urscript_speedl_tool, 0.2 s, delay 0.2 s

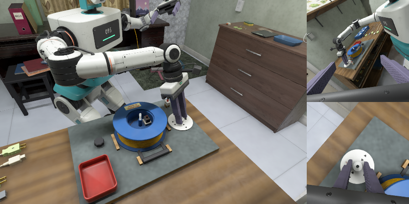R 132 458 479, 28 94 -18, -55 0 -84, 32. L 62 214 1026, -27 26 -93, -83 42 36, 128. Base. Camera 1282, 3 62 78, 100 -4 0

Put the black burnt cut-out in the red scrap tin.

speedl(in_tool([0.015, 0.000, -0.043, 0.00, 0.00, 0.00]), a=5) # right
rq_move(172) # right
speedl(in_tool([0.000, 0.000, 0.000, 0.00, 0.00, 0.00]), a=5) # left
rq_move(0) # left
set_base([0.000, 0.000, 0.00])
